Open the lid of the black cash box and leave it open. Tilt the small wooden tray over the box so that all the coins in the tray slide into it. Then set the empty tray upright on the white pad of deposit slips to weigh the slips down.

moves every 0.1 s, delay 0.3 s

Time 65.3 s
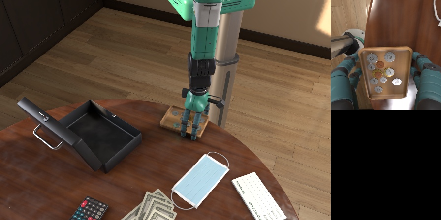C545 R530703442500600500458500409111t518435649i518563650m482563649r482437650e530565450

Rm500498501
hold
Rt500505500i500496500m500494500r500505500
Rm500495500r500506500
Rt500504500i500496500m500496500r500505500
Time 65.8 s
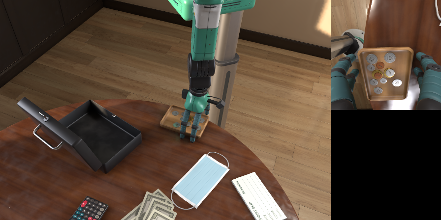C545 R530703442500600500458500409125t518430646i518571647m482571647r482430646e530565450

Rt500503500i500496500m500495500r500505500
Rr500505500
Rt500502500i500497499m500496500r500505500
Rt500503500i500497499m500501500r500501500
Rt500503500i500496499r500499500
Rt500502500i500500501
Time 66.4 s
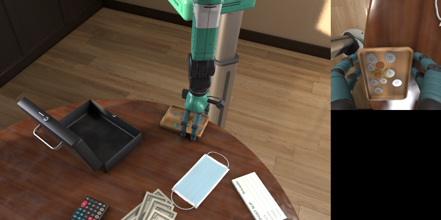C545 R530703442500600500458500409108t518438647i518562646m482563647r482438646e530565450

Rt500505501i500489502m500488502r500513502
Rt500513502i500477502m500477502r500524502
Rt500519502i500469501m500469501r500531501
R500496500m500471501
R500489500
R499480500
R499473501r500530500
R490468500500504500500
R475466499500510500500
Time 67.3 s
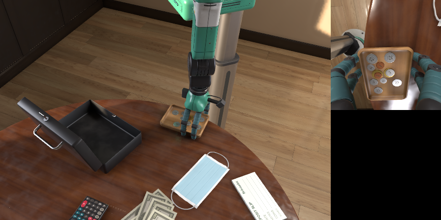C545 R530701442500600500458500409104t518440647i518560647m482560647r482440647e530564451

R460472499500516500500
R450484499501520500500
R446493499501522500500
R444497498500522500500
R443498499500521500500
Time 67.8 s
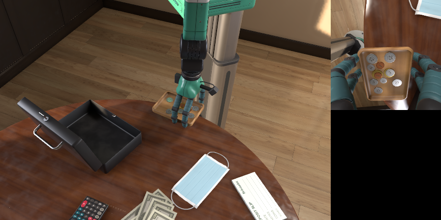C545 R519686442500600499444500417104t518440647i518560647m482560647r482440647e518549457

R443498499500521501500
R444498500500520501500
R444498500500520501500
R443498499500520500500
R443498499500519500500
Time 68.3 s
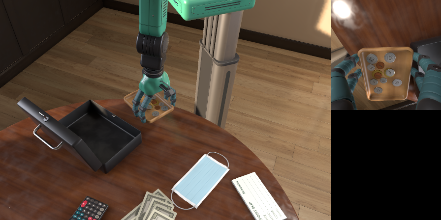C545 R493684441500600500419500441104t518440647i518560647m482560647r482440647e499549461

R444497499500518501500
R444497499500518501500
R450498499500516500500
R460499500500512500500
R475499500500507501500
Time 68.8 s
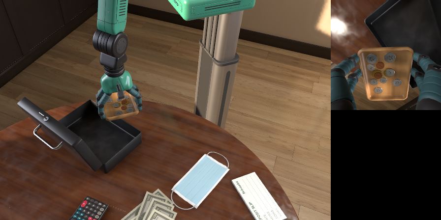C545 R464683441500600500404500472104t518440647i518560647m482560647r482440647e481552468

R489499500
hold
hold
hold
R502495492495500499500
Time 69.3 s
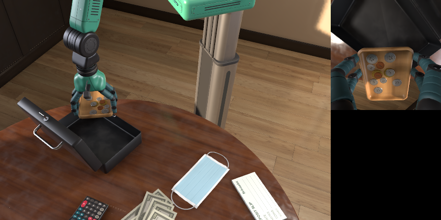C545 R447683441500600500401500490104t518440647i518560647m482560647r482440647e472556473

R503490485490500499500
R502487480486500498500
R502486480484500498500
R501487480484500498500
R501488483485500499500
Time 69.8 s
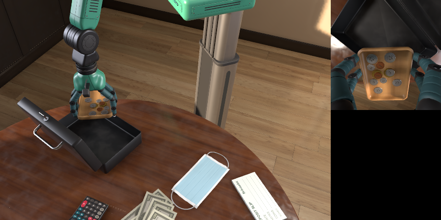C545 R448681437501600491401500490104t518440647i518560647m482560647r482440647e472554473

R501489484486500499500
R501490486486500499500
R502490485485500498500
R501490485484500498500
R502490484480500498500
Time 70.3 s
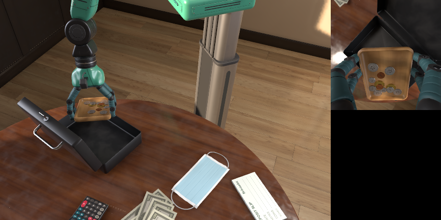C545 R448674427503594466401500490104t518440647i518560647m482560647r482440647e471550477

R502490485476500497500
R500491487473500497500
R499493489470500497500
R499496493469500497500
R499499497469500497500
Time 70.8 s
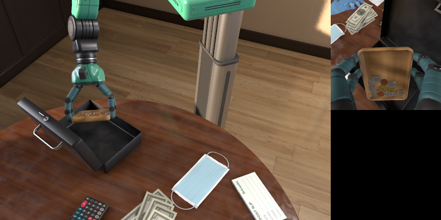C545 R450669418507577436401501490104t518440647i518560647m482560647r482440647e467551480

R500500502471500497500
R500500507473500497500
R499498510475500498500
R499499513477500498500
R499499513480500498500
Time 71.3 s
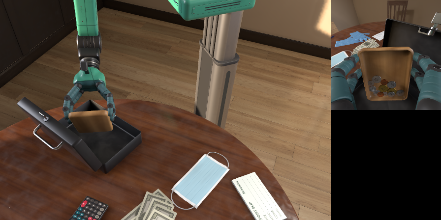C545 R449666416509531406401500490104t518440647i518560647m482560647r482440647e454572484

R499501514482500498500
R499502514482500498500
R499504515483500498500
R499505516483500498500
R499506515483500498500
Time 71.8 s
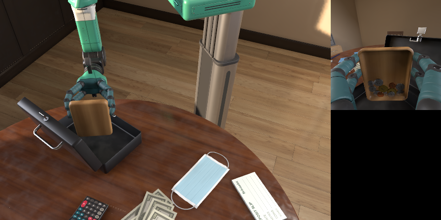C545 R449665422510500400400500490104t518440647i518560647m482560647r482440647e449588488

R499505511488500499500
R499502505494500499500
hold
hold
hold
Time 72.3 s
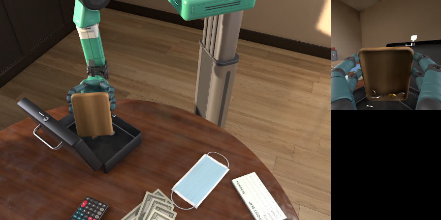C545 R448667429510475404400500490104t518440647i518560647m482560647r482440647e447607492

hold
hold
R505493498500494503500
R512486495500487505500
R520479492500479508500
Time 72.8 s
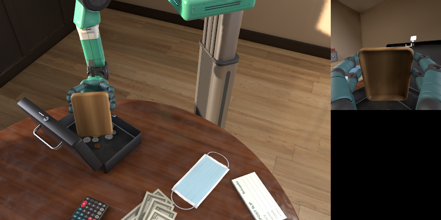C545 R448667429509474404400500490104t518440647i518560647m482560647r482440647e447608492

R527476490500473511500
R530475489500470513500
R532478489500469514500
R534481489499470515500
R535484488498470515500
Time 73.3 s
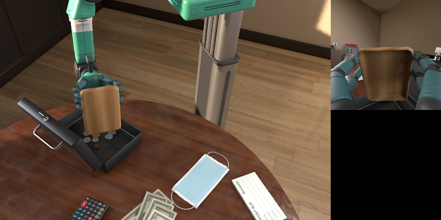C545 R458658425542477412409488460104t518440647i518560647m482560647r482440647e447600491

R537487488498471516500
R538489489498472517500
R539492489497472517500
R540493488496472518500
R541497488495473518500
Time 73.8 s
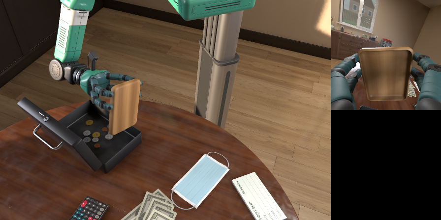C545 R477650421584493446447467422104t518440647i518560647m482560647r482440647e453591482

R542498488494474519500
R543500487493474519500
R543501486492475519500
R544503486491475519500
R545505486491475519500
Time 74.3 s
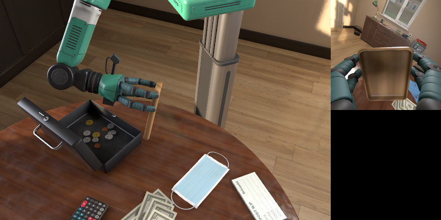C545 R498649416597521490501452413104t518440647i518560647m482560647r482440647e468585468

R545506485490476519500
R545507484488476519500
R544508483487476519500
R544508483487477518500
R544509481485477518500
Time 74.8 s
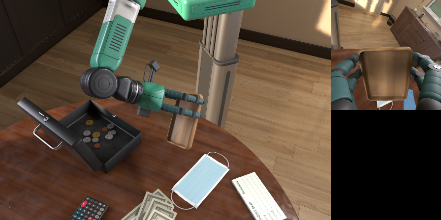C545 R520652410581553524554448433104t518440647i518560647m482560647r482440647e490580455

R543510480484478518500
R542511479484478518500
R542511478483478517500
R542511476482478516500
R540511474480478516500
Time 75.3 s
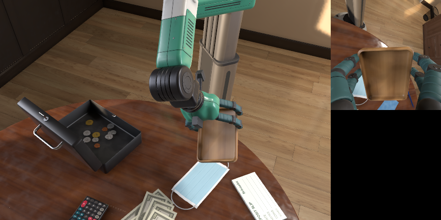C545 R541658401547582533588460475104t518440647i518560647m482560647r482440647e516576449

R538511473480479515500
R536510472480480514500
R529508475483483511500
R521506481487488508500
R510504489492494504500
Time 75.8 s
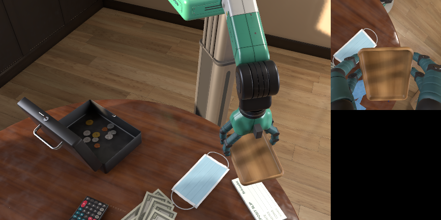C545 R562665386508599512596489525104t518440647i518560647m482560647r482440647e545579449

hold
R500499499499500500500
hold
hold
R500502500
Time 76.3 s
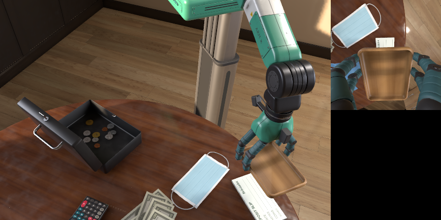C545 R567666380500600500593500536104t518440647i518560647m482560647r482440647e551580450

R500508500e500508500
R500516500e500516500
R500523500e500523500
R500527500e500527500
R500527500e500526500
R500524500e500524500
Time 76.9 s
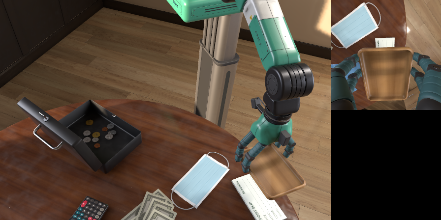C545 R567670380500600500593500536104t518440647i518560647m482560647r482440647e551583450

R500524500e500524500
R500524500e500524500
R500524500e500524500
R500520500e500521500
R500513500e500514500
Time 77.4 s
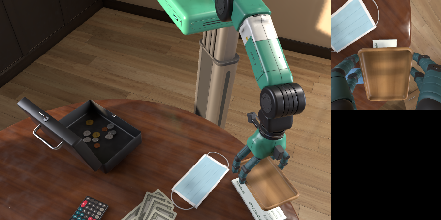C545 R567683380500600500593500536104t518440647i518560647m482560647r482440647e551597450

hold
hold
hold
hold
hold
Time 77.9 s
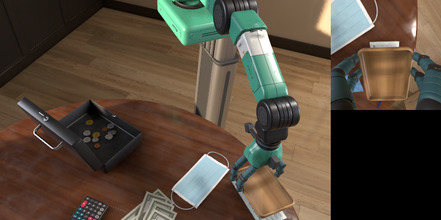C545 R567691380500600500593500536104t518440647i518560647m482560647r482440647e551605450

R499509498
R498519496
R498523496
R499520498
R500514500
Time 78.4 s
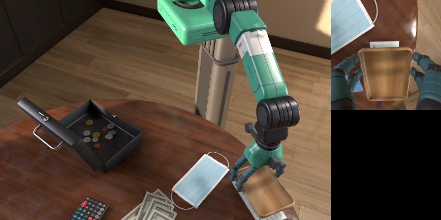C545 R567693380500600500593500536104t518440647i518560647m482560647r482440647e550610450

R500510500
R500505499
R500503500
hold
hold
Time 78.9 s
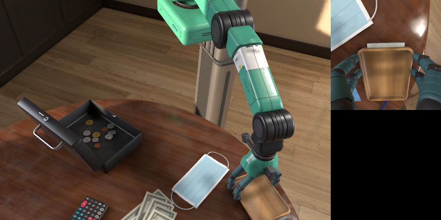C545 R567701379500600500593500536104t518440647i518560647m482560647r482440647e550617450

R501501500t500513501i500478501m500478501r500523501
R500500500t500504501i500492501m500493501r500508501
R500499500t500499500i500501500m500501500r500499500
R500496500t500497500i500503500m500503500r500497500
R500488500t500496500i500505500m500505500r500496500
R500477500t500490500i500513500m500512500r500487500
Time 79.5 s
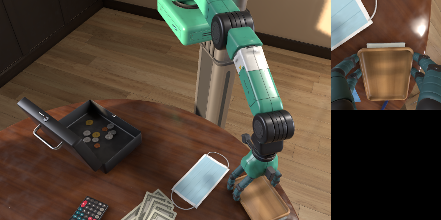C545 R567701379500600500593500536106t518439647i518561647m482561647r482439647e550617450

R499465504t500490500i500510500m500510500r500489500
R498456508r500494500
R497450514
R496452518
R496460519
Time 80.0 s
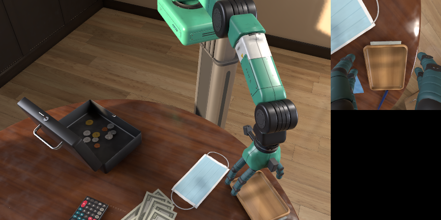C545 R567691380500600500593500536126t518427647i518574647m482574647r482426647e550608450

R496471518
R497485511
R499494504
hold
hold
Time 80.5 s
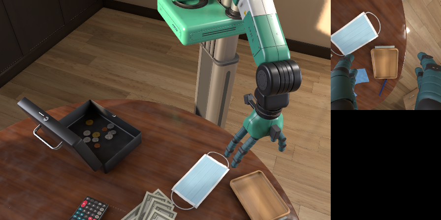C545 R565671388500600499593500536126t518426647i518574647m482574647r482426647e549580456

hold
hold
hold
hold
hold
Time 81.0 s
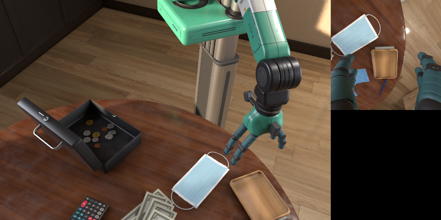C545 R565671389500600500593500536126t518426647i518574647m482574647r482426647e549578456

hold
hold
hold
hold
hold
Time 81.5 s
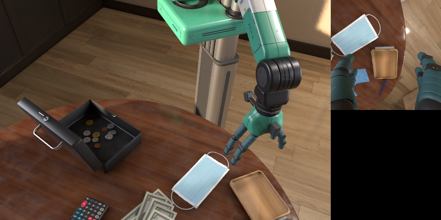C545 R565671389500600500593500536126t518426647i518574647m482574647r482426647e549578456

done
